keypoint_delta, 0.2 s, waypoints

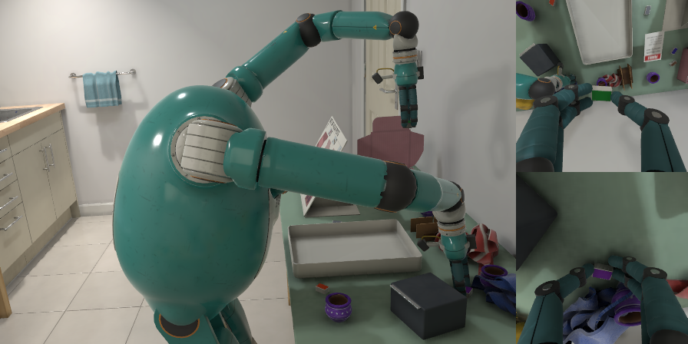R 446 642 1009, 18 98 -7, 35 0 94, 22, tips 0 -20 145, 12 17 145, -12 22 147. L 373 273 1225, 7 100 -2, 22 1 98, 25, tips 0 21 145, 12 -22 146, -12 -21 146. Base. Camera 660, -2 30 95, 100 7 0

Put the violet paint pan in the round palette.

R488500507507500513496500485t500506499i500499500m500491498 L500500500498500486503501513t500490496i500507498m500508497 B500500500
